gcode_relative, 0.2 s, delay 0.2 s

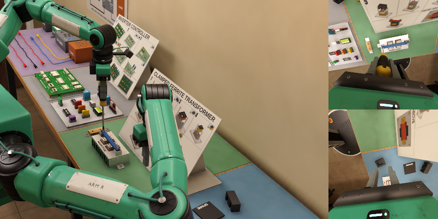R 435 -313 181, 0 1 -100, 99 -16 0, 30. L 501 59 222, -1 0 -100, -51 -86 0, 31. Camera -213 -1099 922, 57 66 -49, 77 -63 6

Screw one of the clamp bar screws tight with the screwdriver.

T2 G91 G1 X0.6 Y-1.0 Z0.3 A0.5 B0.0 C25.4 S0.0
